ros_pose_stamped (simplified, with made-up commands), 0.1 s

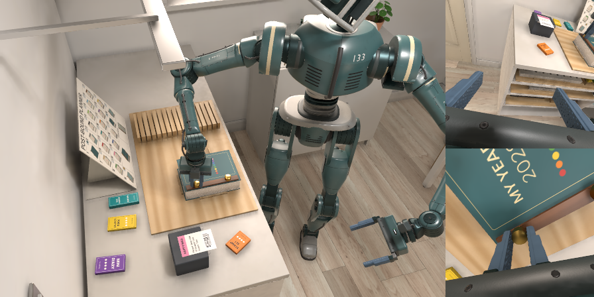R 362 -416 85, 0 -1 -100, -14 99 -1, 23. L 548 146 149, 24 -85 -46, -95 -30 7, 110. Base. Camera 1231 -171 1199, -69 -12 -72, -19 98 2
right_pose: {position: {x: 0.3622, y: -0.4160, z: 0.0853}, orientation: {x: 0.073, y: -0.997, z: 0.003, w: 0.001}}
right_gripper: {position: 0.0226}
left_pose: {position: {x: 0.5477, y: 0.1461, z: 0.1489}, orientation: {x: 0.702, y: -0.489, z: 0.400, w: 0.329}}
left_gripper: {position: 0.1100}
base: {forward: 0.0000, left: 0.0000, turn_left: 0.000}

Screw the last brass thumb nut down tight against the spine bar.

right_pose: {position: {x: 0.3621, y: -0.4159, z: 0.0854}, orientation: {x: -0.158, y: -0.987, z: 0.005, w: -0.004}}
right_gripper: {position: 0.0128}
left_pose: {position: {x: 0.5478, y: 0.1460, z: 0.1487}, orientation: {x: 0.702, y: -0.489, z: 0.400, w: 0.329}}
base: {forward: -0.0001, left: -0.0001, turn_left: 0.000}
